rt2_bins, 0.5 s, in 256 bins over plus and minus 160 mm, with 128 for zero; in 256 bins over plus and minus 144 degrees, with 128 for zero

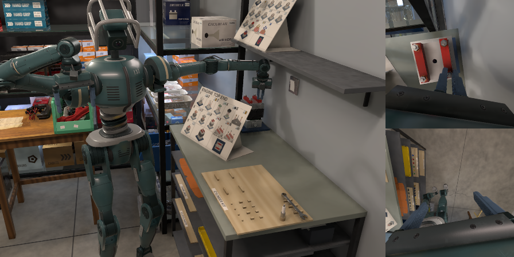R 359 -299 418, 0 0 -100, 0 -100 0, 110. L 181 829 202, -20 17 -96, 67 74 0, 12. Base. Camera 1558 -639 842, -75 53 -40, 58 82 1

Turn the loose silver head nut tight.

0 128 128 128 128 128 128 0 127 129 128 128 128 111 240 128 128 128
